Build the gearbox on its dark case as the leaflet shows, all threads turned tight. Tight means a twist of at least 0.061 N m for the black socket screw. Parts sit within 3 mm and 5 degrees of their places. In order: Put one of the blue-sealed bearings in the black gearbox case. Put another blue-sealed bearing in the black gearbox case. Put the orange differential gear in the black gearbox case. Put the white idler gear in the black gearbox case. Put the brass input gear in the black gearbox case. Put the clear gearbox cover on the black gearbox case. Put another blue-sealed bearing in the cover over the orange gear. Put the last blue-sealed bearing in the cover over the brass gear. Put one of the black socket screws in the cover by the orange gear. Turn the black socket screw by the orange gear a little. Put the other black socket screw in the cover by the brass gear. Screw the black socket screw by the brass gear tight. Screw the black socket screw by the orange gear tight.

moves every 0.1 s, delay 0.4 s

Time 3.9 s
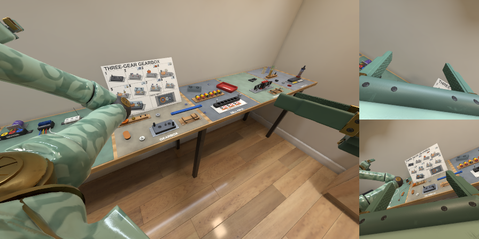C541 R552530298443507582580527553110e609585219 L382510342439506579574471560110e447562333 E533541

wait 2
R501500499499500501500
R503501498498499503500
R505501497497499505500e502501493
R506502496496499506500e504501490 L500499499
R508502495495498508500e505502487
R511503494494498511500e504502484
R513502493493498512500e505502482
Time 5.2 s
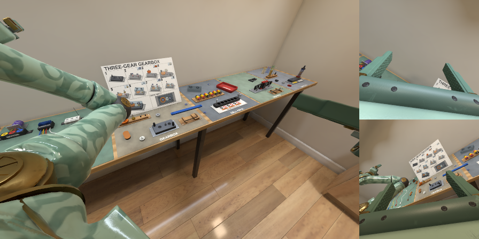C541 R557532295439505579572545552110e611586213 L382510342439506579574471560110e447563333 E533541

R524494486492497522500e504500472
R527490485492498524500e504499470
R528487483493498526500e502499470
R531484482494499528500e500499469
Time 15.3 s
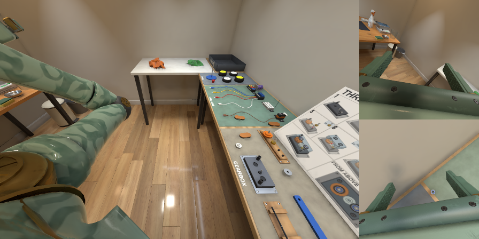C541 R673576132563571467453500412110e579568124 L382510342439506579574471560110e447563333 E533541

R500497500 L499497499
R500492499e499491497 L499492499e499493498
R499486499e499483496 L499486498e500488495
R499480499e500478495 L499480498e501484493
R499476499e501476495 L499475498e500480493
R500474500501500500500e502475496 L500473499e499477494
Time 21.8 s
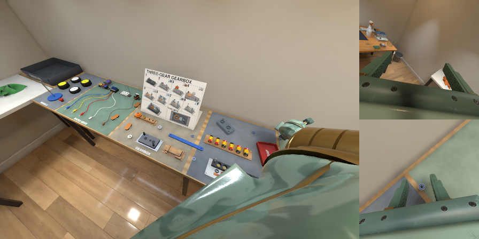C549 R656648349558571540557500417046e614587258 L337508186402506479478471593110e384566235 E469548

R500499500
hold
R500499500
hold
R500499500
hold
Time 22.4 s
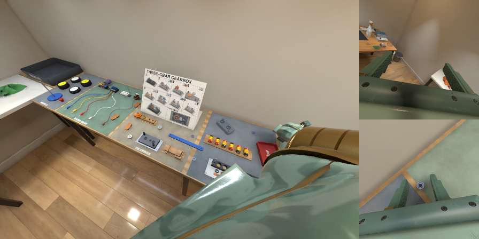C549 R656651349558571540557500418046e613588259 L337508186402506479478471593110e384566235 E469548

hold
R501508501500500500487
R502516503500500500485
R502517503e492509508
R501513501e493508505
R500508499e497504502
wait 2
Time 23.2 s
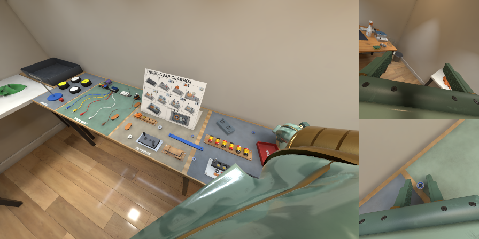C549 R657654349558571540557500417031e612589261 L337508186402506479478471593110e384566235 E469548

hold
R500499500500500500469
hold
hold
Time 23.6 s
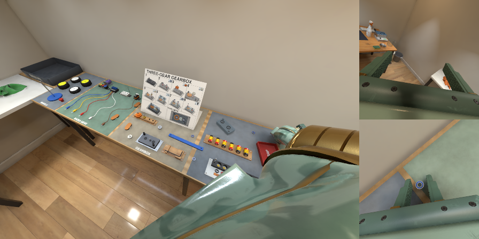C549 R657658350558571540557500418031e611591262 L337508186402506479478471593110e384566235 E469548

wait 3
R500491500
R500481500
R499473500
R495471500500499500500
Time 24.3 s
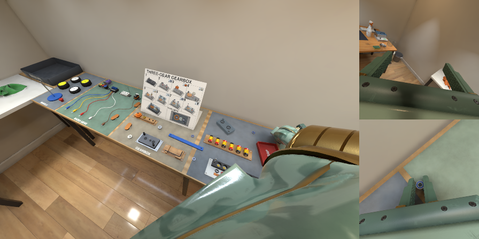C549 R657658350558571540557500418018e611591262 L337508186402506479478471593110e384566235 E469548

R482474500500495500500
R468480500500492500500
R454488501500489500500
R446495501500486500500e495505486
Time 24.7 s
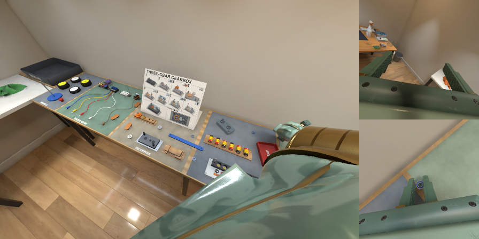C549 R656649350558571540557500418018e613588260 L337508186402506479478471593110e384566235 E469548

R443498501500485500500
R442499501500485500500
R442499501500485500500
R442499501500485501500
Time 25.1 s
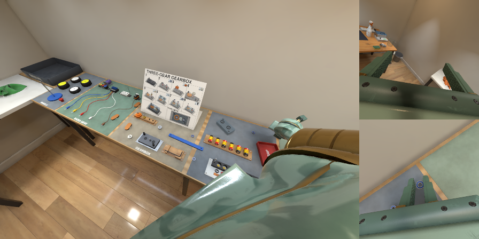C549 R641642350553571547567500426018e614586254 L337508186402506479478471593110e384566235 E469548

R442499501500485501500e494506499
R442499501500485501500
R441499501501485501500
R441499501500485500500
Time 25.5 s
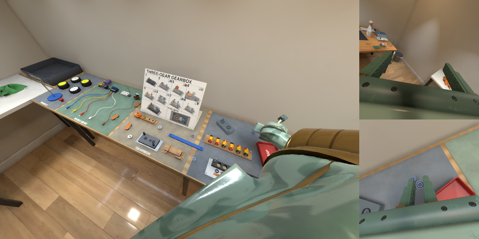C549 R617641350541571557581499442018e612588250 L337508186402506479478471593110e384566235 E469548

R442498501500485500500
R442498501500485501500e492511512
R442498500500485501500e490512513
R442498500500485501500e488512515
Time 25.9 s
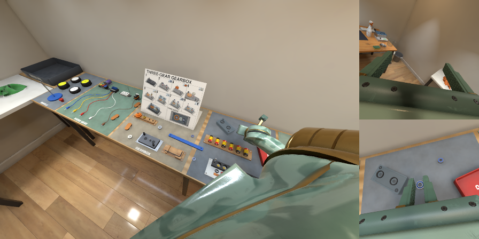C549 R592641351528571565592500461018e610591251 L337508186402506479478471593110e384566235 E469548

R442498500500485500500e487512517
R441498499500485500500e485513519
R442498499500485501500e483514520
R441498499500484501500e481514520
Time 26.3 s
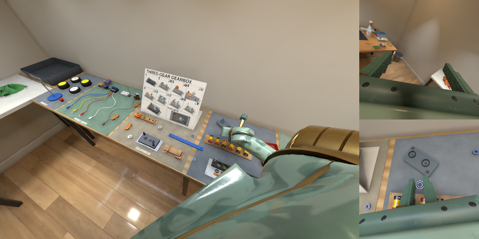C549 R567640351513571570598500481018e606596256 L337508186402506479478471593110e384566235 E469548

R442499499500484501500
R441498499500485501500
R442498498500485500500
R442498498500485500500
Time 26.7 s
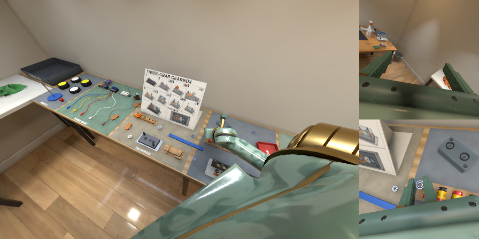C549 R542639351498571571600500503018e599602263 L337508186402506479478471593110e384566235 E469548

R442498498500485501500e469510520
R442499498499485501500e468509519
R442498498499485501500e467506520
R441498498500485501500e466504521
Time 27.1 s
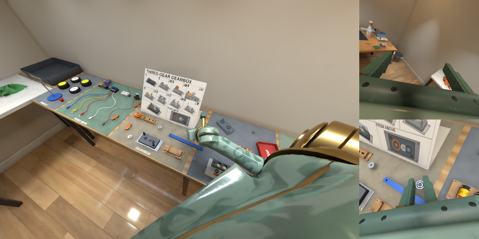C549 R518639351483570569597499525018e589607273 L337508186402506479478471593110e384566235 E469548

R442498498500485500500e466502522
R442499497500485500500e465500522
R442498497500485501500e465498521
R442498497499485501500e464495520
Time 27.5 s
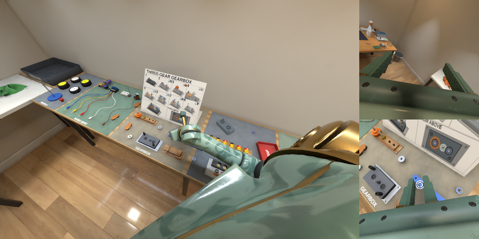C549 R493638350468571563589500545018e575611281 L337508186402506479478471593110e384566235 E469548

R445498497499485501500e464493519
R449500497500487501500
R464505498500491500500
R480509499500494500500
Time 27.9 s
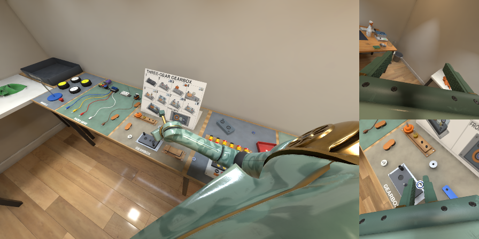C549 R468637349456571555578499563018e560611290 L337508186402506479478471593110e384566235 E469548

R492507499
hold
hold
hold
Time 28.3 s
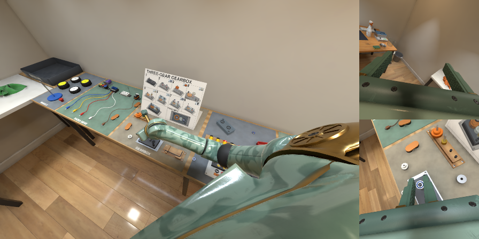C549 R450639349448571547566499575018e547608297 L337508186402507479478471593110e384566235 E469548

hold
hold
R501500500
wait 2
R500500500
hold
R500501500
R502506502
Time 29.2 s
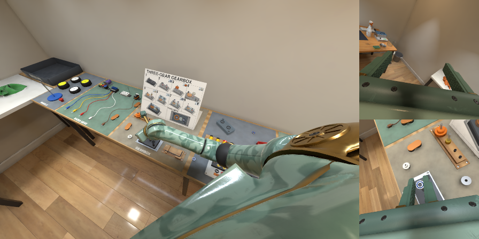C549 R449640349447571546565500576018e545608298 L337508186402506479478471593110e384566235 E469548

R503513503
R502518502
R501520501
R500519500
R500515500
R501509499
